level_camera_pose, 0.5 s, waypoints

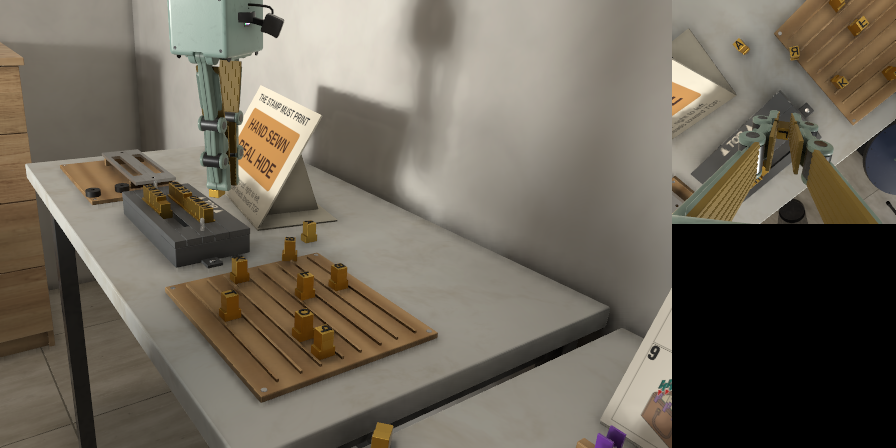R -147 250 825, 2 100 1, -27 1 -96, 15. Camera 369, 2 36 93, 100 -6 0
R463563456502600501473501404015

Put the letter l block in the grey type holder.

R445564463501600500424501435000
